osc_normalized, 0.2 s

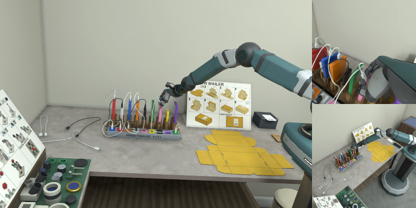R 545 -611 171, 49 0 -87, 8 -100 4, 1, tips 18 35 107, 18 59 109, 7 44 66. Base. Camera 695 742 707, -9 -93 -37, -99 6 10

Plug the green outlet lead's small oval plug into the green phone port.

[0.023, -0.008, -0.017, 0.000, 0.000, 0.004, 1.00, 0.000, 0.000, 0.000, 0.000, 0.000, 0.000, 0.000, 0.000, 0.000, 0.000, 0.000, 0.000]
